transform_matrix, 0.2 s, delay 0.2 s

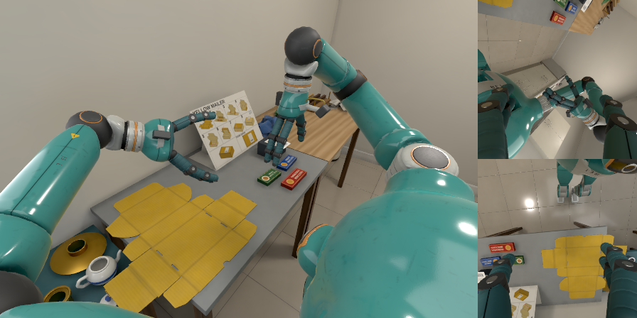R 334 -164 373, 0 0 -100, 0 100 0, 126, tips 0 -75 146, 12 74 147, -12 74 147. L 446 0 403, -42 -84 -33, 47 -52 71, 126, tips 0 75 145, 12 -74 147, -12 -74 147. Base. Camera 91 332 679, 53 -65 -54, -77 -64 2
right matrix: -1.000 0.000 0.004 0.334 0.000 1.000 0.003 -0.164 -0.004 0.003 -1.000 0.373; gripper: 0.126; thumb: 0.000 -0.075 0.146; index: 0.012 0.074 0.147; middle: -0.012 0.074 0.147
left matrix: 0.773 0.473 -0.422 0.446 -0.142 -0.520 -0.842 0.000 -0.618 0.712 -0.335 0.403; gripper: 0.126; thumb: 0.000 0.075 0.145; index: 0.012 -0.074 0.147; middle: -0.012 -0.074 0.147
base: 0.000 0.000 0.000

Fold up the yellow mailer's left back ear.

right matrix: -1.000 0.000 0.003 0.334 0.000 1.000 0.002 -0.164 -0.003 0.002 -1.000 0.372
left matrix: 0.497 0.850 -0.172 0.509 -0.178 -0.094 -0.980 -0.004 -0.849 0.518 0.105 0.439
